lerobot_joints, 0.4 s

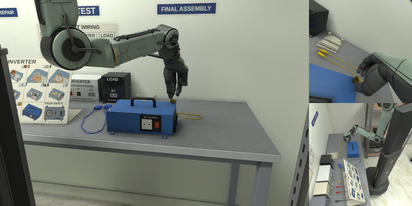R joints -26 -2 102 14 -66 -25, 477 268 130, 1 0 -100, 65 76 0, 30, tips 19 31 148, 31 81 149, 8 80 150, -13 48 79. Torso joints 831. Base. Camera 170 -611 381, 24 92 -30, 97 -25 0
{"j1.pos": -26.3, "j2.pos": -1.7, "j3.pos": 101.6, "j4.pos": 14.5, "j5.pos": -65.7, "j6.pos": -24.8, "grip.pos": 26, "thumb_x.pos": 19.0, "thumb_y.pos": 31.4, "thumb_z.pos": 148.1, "index_x.pos": 30.6, "index_y.pos": 80.7, "index_z.pos": 149.4, "middle_x.pos": 8.5, "middle_y.pos": 80.5, "middle_z.pos": 149.7, "ring_x.pos": -13.4, "ring_y.pos": 48.1, "ring_z.pos": 79.4, "t1.pos": 831.0, "forward.pos": 0.0, "left.pos": 0.0, "turn_left.pos": 0.0}

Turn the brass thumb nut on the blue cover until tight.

{"j1.pos": -26.4, "j2.pos": -1.7, "j3.pos": 100.9, "j4.pos": 14.4, "j5.pos": -65.0, "j6.pos": -24.7, "grip.pos": 26, "thumb_x.pos": 19.1, "thumb_y.pos": 31.5, "thumb_z.pos": 148.1, "index_x.pos": 30.6, "index_y.pos": 80.7, "index_z.pos": 149.5, "middle_x.pos": 8.5, "middle_y.pos": 81.0, "middle_z.pos": 149.6, "ring_x.pos": -13.4, "ring_y.pos": 48.9, "ring_z.pos": 78.9, "t1.pos": 831.0, "forward.pos": 0.1, "left.pos": 0.0, "turn_left.pos": 0.0}
